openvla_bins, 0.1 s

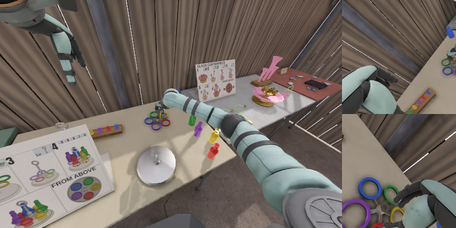R -69 2 717, -4 74 67, -54 -58 60, 38, tips 13 14 104, 20 64 105, 5 64 105. L -218 -101 267, -5 73 68, 31 66 -68, 60, tips 13 11 103, 13 -88 104, 5 -37 62. Base. Head -18 35. Camera 571, 5 -73 -68

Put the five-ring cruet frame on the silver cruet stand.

124 129 134 128 128 128 119 128 128 128 128 128 128 128 128 128 128 128 128 128 128 128 190 128 128 128 128 128 128 128 128 128 128 128 128 128 128
